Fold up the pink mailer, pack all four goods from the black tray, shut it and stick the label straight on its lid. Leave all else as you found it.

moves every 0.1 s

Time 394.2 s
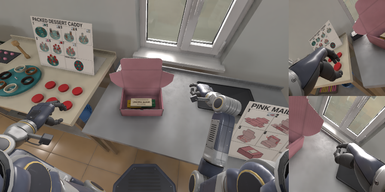C555 R568639348489596525510476596000t533580594i529611621m505539566r490538560l478537557e553635246 L409622310500593537499537407032t515477624i524430625m507430625r490460567l479461560e455635237 E500554

R497499500499499502500l501500498 L517502504499501500500
R495498500498498504500 L537504509497503500500
R494498501497497505500l500501499 L546505511496504501500
R494498501497497505500l500501499 L548505511496504501500
R494498501497497505500 L547505511496504500500
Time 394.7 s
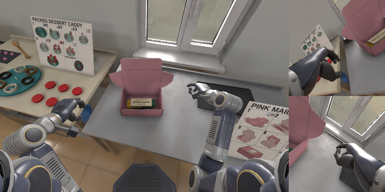C555 R565639349480596520508481598000t533578595i529610622m505540564r490537558l478538554e554635249 L431625316501595531493531405032t515477624i524430625m507430625r490460567l479461560e456633226 E500554

R493498500496497505500 L547505512496504500500
R493498500496497505500 L547505512496504500500
R493497501497498505500 L547505512496504500500t500498500i500502500m500502500
R493498501497498505500 L547506511496504500500t501496500r500500499
R493498501497497505500 L547506511496503500500t500498500i500501500
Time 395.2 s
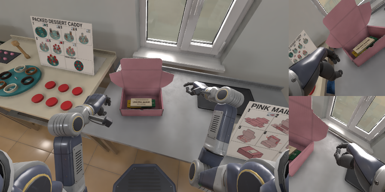C555 R561638349470595512504488599000t533578595i529610622m505540564r490537558l478538554e555634255 L457628323503597522486523404027t515474624i524432625m507432625r490460566l479461560e450633226 E500554

R493498501497497505500 L546509511495500500500
R493498501497497506500 L546512510494497500500t500501500
R493499501497497505500 L546515509493495501500
R493498501497497505500 L545516510493494501500
R493498500496497505500 L545516510493493500500
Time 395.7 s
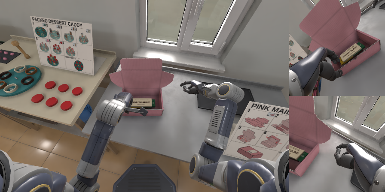C555 R556637350460592504499495600000t533578595i529610622m505540564r490537558l478538554e556633260 L483636328501600510493510401028t515475624i524431625m507432625r490460566l479461560e447635242 E500554

R493498500497498505500 L544516509493493500500t500499500i500501500m500501500
R493498501497498505500 L536523507494495500500t500495499m500502499l500500499
R493498501497497505500 L526532505496496500500t500498500m500502500l500499500
R495498500498498504500 L513529502t500497500i500502500m500502500
L504520500t500501500i500501500m500500501l500500501
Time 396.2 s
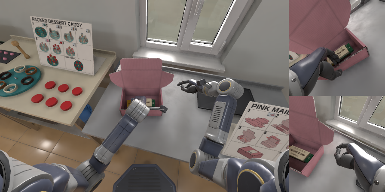C555 R553636350453588498496500600000t533578595i529610622m505540564r490537558l478538554e557632263 L498650331499600502501502400023t515471624i524433625m507434625r490460566l479460559e450634253 E500554

L500515499t500496499i500502499m500502499l500501500
L499513499t500501500i500501500m499500500
L499509499m499500500
Lm500499501
hold
Lt500498500i500502500m501502500
